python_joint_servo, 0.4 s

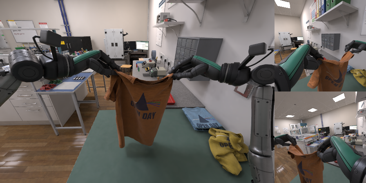R joints 36 16 10 116 72 -80 24, 485 -133 1316, 12 86 -49, 86 15 49, 0, tips 16 44 122, 20 59 126, 4 55 124, -12 51 122, -28 53 110. L joints 51 51 -24 125 68 -53 52, 474 73 1327, 25 -74 -62, -86 13 -50, 0, tips 12 -50 121, 20 -57 127, 3 -53 124, -13 -48 122, -27 -50 109. Torso joints 362. Base. Head 0 26. Camera 105 0 1449, 89 0 -47, 0 -100 0
right.servo_j([0.635, 0.285, 0.167, 2.025, 1.253, -1.389, 0.420])
right.gripper.move(0.000)
right.move_thumb(0.016, 0.044, 0.122)
right.move_index(0.020, 0.059, 0.126)
right.move_middle(0.004, 0.055, 0.124)
right.move_ring(-0.012, 0.051, 0.122)
right.move_little(-0.028, 0.053, 0.110)
left.servo_j([0.893, 0.890, -0.420, 2.177, 1.186, -0.919, 0.905])
left.gripper.move(0.000)
left.move_thumb(0.012, -0.050, 0.121)
left.move_index(0.020, -0.057, 0.127)
left.move_middle(0.003, -0.053, 0.124)
left.move_ring(-0.013, -0.048, 0.122)
left.move_little(-0.027, -0.050, 0.109)
torso.move(0.362)
base.move(0.000, 0.000, 0.000)
head.move(0.000, 0.456)

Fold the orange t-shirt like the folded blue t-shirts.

right.servo_j([0.601, 0.260, 0.184, 2.034, 1.241, -1.399, 0.453])
right.move_thumb(0.019, 0.066, 0.111)
right.move_index(0.020, 0.041, 0.118)
right.move_middle(0.005, 0.048, 0.121)
left.servo_j([0.940, 0.886, -0.431, 2.180, 1.165, -0.950, 0.891])
left.move_thumb(0.019, -0.068, 0.110)
left.move_index(0.020, -0.035, 0.118)
left.move_middle(0.005, -0.046, 0.121)
left.move_little(-0.027, -0.051, 0.109)
torso.move(0.363)
base.move(0.000, 0.000, -0.001)
head.move(-0.001, 0.458)
